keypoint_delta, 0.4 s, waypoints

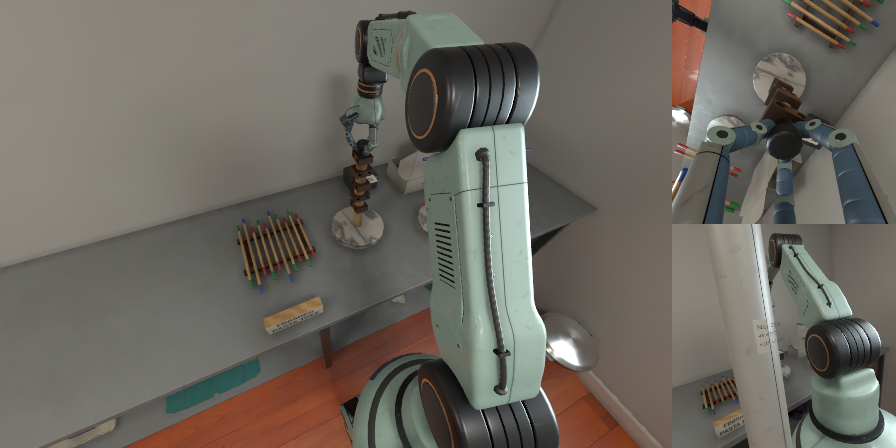R 78 407 620, -1 100 1, -33 -1 94, 20, tips 0 -20 145, 14 11 145, -13 9 145. Base. Head -22 50. Camera 766, 0 77 64, 100 0 0

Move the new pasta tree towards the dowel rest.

R501496495494499514504500486t500526484i469479473m531481472 B500500500
